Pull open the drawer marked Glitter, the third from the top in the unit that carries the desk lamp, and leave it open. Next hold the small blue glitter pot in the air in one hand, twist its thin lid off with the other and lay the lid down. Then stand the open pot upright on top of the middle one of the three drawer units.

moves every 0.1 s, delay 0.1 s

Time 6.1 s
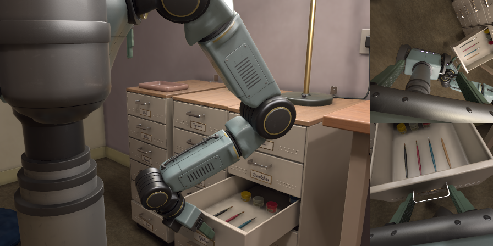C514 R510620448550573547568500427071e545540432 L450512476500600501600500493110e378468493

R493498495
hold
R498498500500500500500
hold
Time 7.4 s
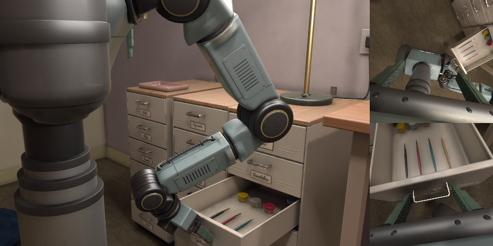C514 R508620446550573546568500427088e543541431 L450512476500600501600500493110e378468493

R500499500
R499490500499500501500e506497496
R498480499498500502500e513494492
R497470497496500504500
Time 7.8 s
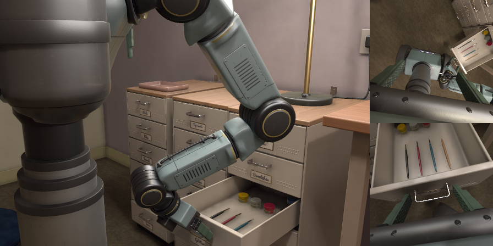C514 R507616446549574546568500427088e544541431 L450512476500600501600500493110e378468493

R498465498495500505492
R509470506493500507500
R522481514491500510500
R532491520490500511500
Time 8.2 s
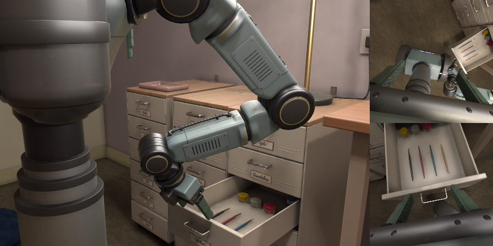C514 R509604447541583538568500427080e554533429 L450512476500600501600500493110e378468493

R535499523491500511500e534454494
R533502522492500510500e526460494
R529502519493500508500
R522501514494500506500
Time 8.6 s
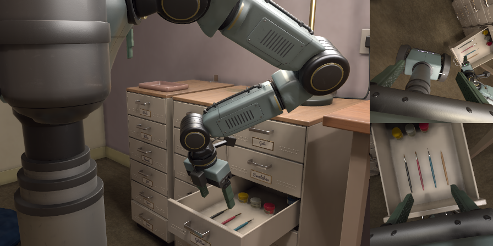C514 R525603457527593525568500427080e570512426 L450512476500600501600500493110e378468493

R515501510496500505500
R508500506
hold
R500500500
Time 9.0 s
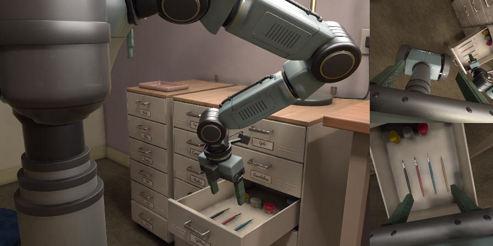C514 R529603460523595522568500427080e572508424 L450512476500600501600500493110e378468493

hold
R500502500499500500460
R499509499498500501460
R498519498498500502460
R496530496497500504464
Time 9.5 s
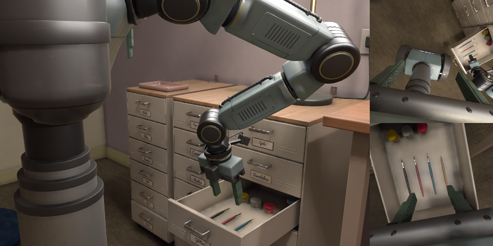C514 R529605460522595520568500427058e572508425 L450512476500600501600500493110e378468493

R496537495496500505500
R496538495495500505500e489516509
R496535495496500505500e489514509
R496527497497500504500
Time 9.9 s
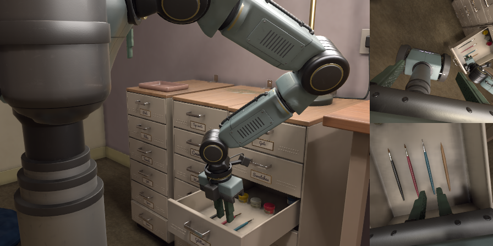C514 R528620458516598514568500427022e568515428 L450512476500600501600500493110e378468493

R497519497497500503500
R499510499
hold
R500500500
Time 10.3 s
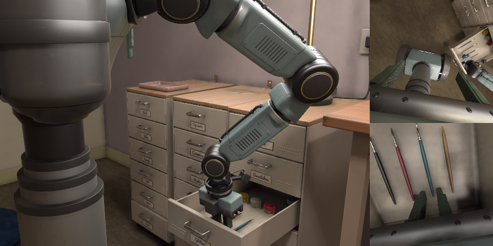C514 R526629457512599511568500427022e565519430 L450512476500600501600500493110e378468493

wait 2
R500501500
R500503500
R500505500
R500505500
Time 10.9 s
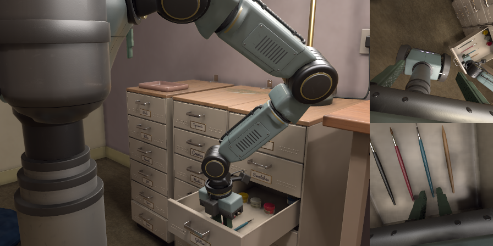C514 R526629457512599511568500427022e564520430 L450512476500600501600500493110e378468493

R500505500
R500504500
R500500500
hold
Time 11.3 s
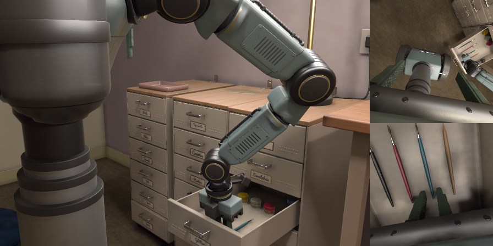C514 R526631457512599511568500427022e564521430 L450512476500600501600500493110e378468493

hold
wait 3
R500500500500500500478
hold
hold
